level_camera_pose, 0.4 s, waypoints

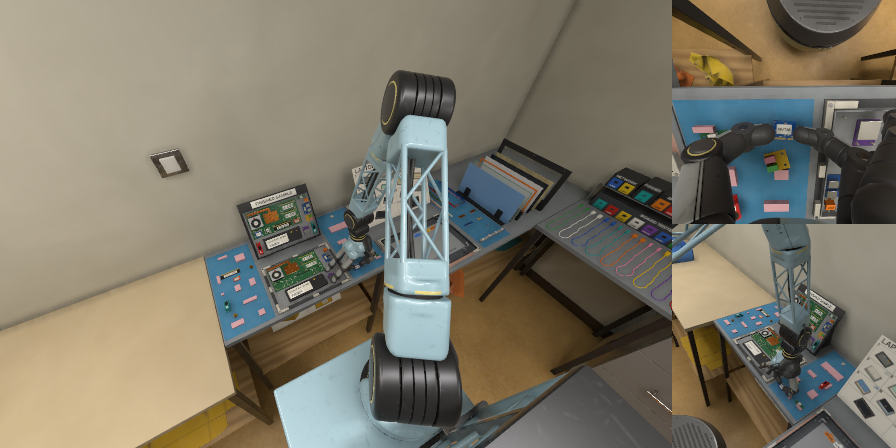R 91 920 626, 4 100 -8, -91 0 -42, 22, tips 0 -24 159, 30 124 157, 0 22 161, -30 125 157. Base. Camera 935, 0 72 69, 100 0 0
R523730407504600492409500458022t500500500i500500500m500500500r500500500 B500500500

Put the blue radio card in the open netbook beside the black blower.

R523730407504600492409500458007t500501499i500492507m500496498r500492507
